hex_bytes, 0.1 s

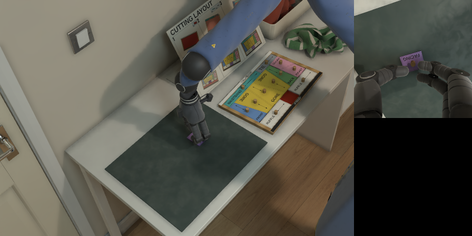R -55 1277 1018, 3 100 -2, 46 -3 -89, 18, tips 0 -21 159, 15 19 160, -15 19 160. Camera 1313, -7 76 65, 100 9 0

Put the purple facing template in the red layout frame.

8017FE80D800800801ED480083F8008007BE7FF8007CF7FF
